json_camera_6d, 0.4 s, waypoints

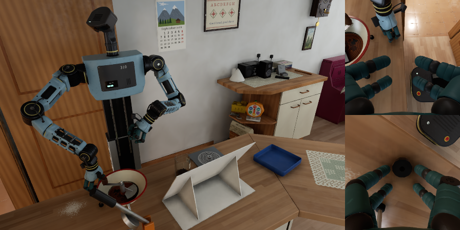R -380 372 1172, 4 89 46, 55 -40 73, 38, tips 19 -27 131, 19 27 131, -19 27 131, -19 -26 131. L -219 131 1206, -66 75 6, -38 -40 83, 32, tips 19 24 109, 19 -24 109, -19 -24 109, -19 24 109. Base. Camera 1765, -4 -89 -45
{"right": {"position": [-0.380, 0.372, 1.172], "rotation": [-0.832, -0.224, 0.508, 0.553, -0.399, 0.731], "gripper": 0.038, "thumb": [0.019, -0.027, 0.131], "index": [0.019, 0.027, 0.131], "middle": [-0.019, 0.027, 0.131], "ring": [-0.019, -0.026, 0.131]}, "left": {"position": [-0.219, 0.131, 1.206], "rotation": [-0.646, -0.527, -0.552, -0.385, -0.400, 0.832], "gripper": 0.032, "thumb": [0.019, 0.024, 0.109], "index": [0.019, -0.024, 0.109], "middle": [-0.019, -0.024, 0.109], "ring": [-0.019, 0.024, 0.109]}, "base": [0.000, 0.000, 0.000]}

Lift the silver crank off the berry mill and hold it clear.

{"right": {"position": [-0.381, 0.296, 1.130], "rotation": [-0.746, -0.278, 0.605, 0.665, -0.353, 0.658], "gripper": 0.033, "thumb": [0.019, -0.024, 0.131], "index": [0.019, 0.021, 0.130], "middle": [-0.019, 0.021, 0.130], "ring": [-0.019, -0.020, 0.130]}, "left": {"position": [-0.219, 0.131, 1.206], "rotation": [-0.646, -0.528, -0.552, -0.385, -0.399, 0.832], "gripper": 0.033, "thumb": [0.019, 0.025, 0.109], "index": [0.019, -0.024, 0.109], "middle": [-0.019, -0.024, 0.109], "ring": [-0.019, 0.024, 0.109]}, "base": [0.000, 0.000, 0.000]}
